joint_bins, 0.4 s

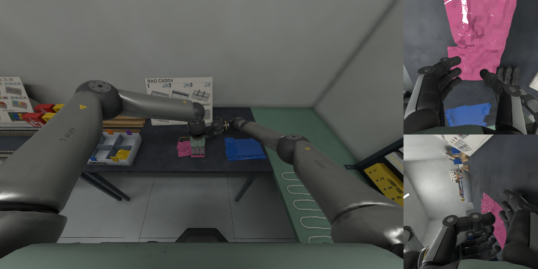R joints 65 15 -103 35 5 65 -113, 683 16 839, 0 98 -21, 0 -21 -98, 21, tips 0 27 111, 23 65 147, 0 66 147, -23 66 146. L joints 93 8 -118 84 -60 -5 -14, 581 18 796, 20 -1 -98, 98 0 20, 35, tips 0 27 145, 23 -27 147, 0 -26 147, -23 -26 147. Torso joints 704. Base. Head 0 49. Camera 135 -1 1428, 66 0 -76, 0 -100 0

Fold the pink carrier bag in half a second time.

124 122 129 116 129 133 127 42 128 128 128 128 128 128 128 128 128 128 128 128 132 132 125 150 134 91 142 72 128 128 128 128 128 127 128 128 128 128 128 128 128 128 128 128 128 128
